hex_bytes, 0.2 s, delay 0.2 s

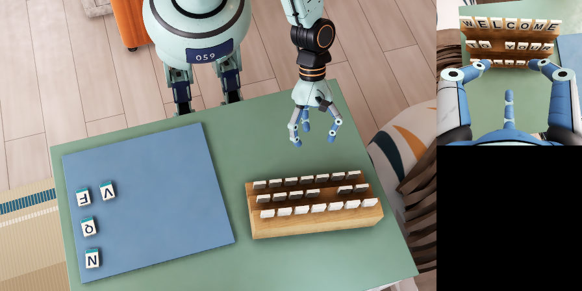R 226 1105 521, 8 79 -61, -92 30 26, 75, tips 0 -45 147, 39 23 147, -40 23 146. Base. Camera 1291, 0 91 41, 100 0 0

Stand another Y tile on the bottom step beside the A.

done
